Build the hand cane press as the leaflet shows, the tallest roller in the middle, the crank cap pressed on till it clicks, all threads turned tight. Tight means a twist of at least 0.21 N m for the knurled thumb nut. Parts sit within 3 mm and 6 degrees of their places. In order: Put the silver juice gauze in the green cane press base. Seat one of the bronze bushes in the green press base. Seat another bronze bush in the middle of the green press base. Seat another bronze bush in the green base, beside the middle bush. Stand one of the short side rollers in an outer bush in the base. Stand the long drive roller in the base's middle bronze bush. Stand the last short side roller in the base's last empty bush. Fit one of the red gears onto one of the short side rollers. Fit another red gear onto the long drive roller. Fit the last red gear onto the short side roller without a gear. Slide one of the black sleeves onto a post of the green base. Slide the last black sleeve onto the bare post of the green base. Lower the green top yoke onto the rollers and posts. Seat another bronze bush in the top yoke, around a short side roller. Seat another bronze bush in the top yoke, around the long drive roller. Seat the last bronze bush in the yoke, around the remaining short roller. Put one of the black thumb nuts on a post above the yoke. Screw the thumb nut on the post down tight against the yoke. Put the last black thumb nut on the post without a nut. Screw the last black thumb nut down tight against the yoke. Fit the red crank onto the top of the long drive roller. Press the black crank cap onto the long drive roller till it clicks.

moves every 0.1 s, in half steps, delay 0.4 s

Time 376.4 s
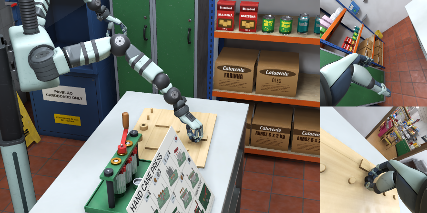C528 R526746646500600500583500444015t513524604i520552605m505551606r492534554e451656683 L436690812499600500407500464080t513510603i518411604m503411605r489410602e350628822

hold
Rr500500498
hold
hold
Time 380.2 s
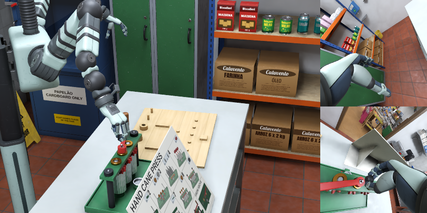C528 R458697575502600497567497426014t512525604i520552605m505551605r491536547e430612649 L437690812499600500407499464080t513510603i518411604m503411605r489410602e351628822

R498516501
R498516501i499492497
R497516500
R497514500
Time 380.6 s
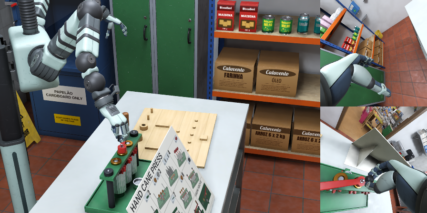C528 R458699575502600497567497426014t512525604i520552605m505551605r491536547e431613648 L436690812499600500407500464080t513510603i518411604m503411605r489410602e351628822

R497514500t501514496i498494498m500492496
Rt501515496i498493498m500491496
Rt501514496i498494498m500492496
Ri499493498
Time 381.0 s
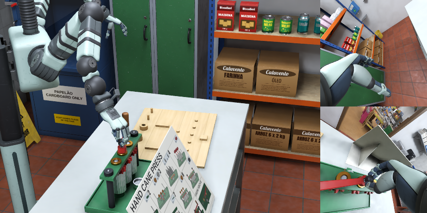C528 R458702575502600497567497426014t512524604i520551605m505551605r491536547e432614647 L437690812499600500407500464080t513510603i518411604m503411605r489410602e351628822

hold
hold
hold
R497500502
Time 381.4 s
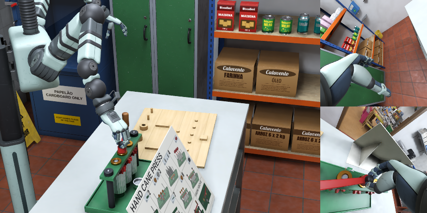C528 R458704575502600497567497426014t512524604i520552605m505550605r491536547e433615646 L437690812499600500407499464080t513510603i518411604m503411605r489410602e351628822

hold
hold
R496506501t502517495i498492497m499490496
R496512501t502519493i498490496m499489495
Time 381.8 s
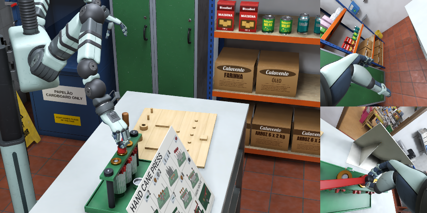C528 R458704575502600497567497426014t512524604i520552605m505551605r491536547e433615646 L437690812499600500407499464080t513510603i518411604m503411605r489410602e351628822

R496518501t502520493
R496524501m500489495
R497522500503500500500
Rt503521493i499491497
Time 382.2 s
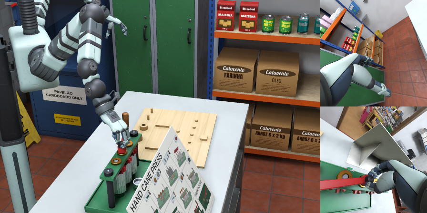C528 R458704575502600497567496426014t512524604i520552605m505551605r491536547e433615646 L437690812499600500407500464080t513510603i518411604m503411605r489410602e351628822

R496512501
R496502501
R497494500
R498486501e500498510
